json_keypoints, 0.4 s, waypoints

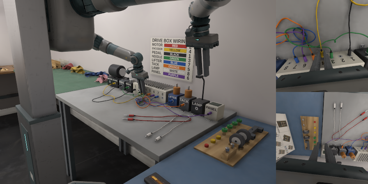R 450 -464 294, 24 -1 -97, 9 100 1, 23. L 616 96 45, 25 0 -97, 0 100 0, 13. Base. Camera -338 -924 460, 64 72 -28, 75 -66 0
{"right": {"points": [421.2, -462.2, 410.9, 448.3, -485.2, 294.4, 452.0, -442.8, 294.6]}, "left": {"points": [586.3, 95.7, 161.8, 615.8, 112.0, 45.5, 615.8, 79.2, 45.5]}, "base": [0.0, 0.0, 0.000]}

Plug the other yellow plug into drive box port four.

{"right": {"points": [421.2, -462.1, 411.0, 448.3, -485.1, 294.4, 452.1, -442.7, 294.7]}, "left": {"points": [599.1, 95.4, 162.1, 629.0, 105.1, 45.8, 629.0, 85.1, 45.9]}, "base": [0.1, 0.0, 0.000]}
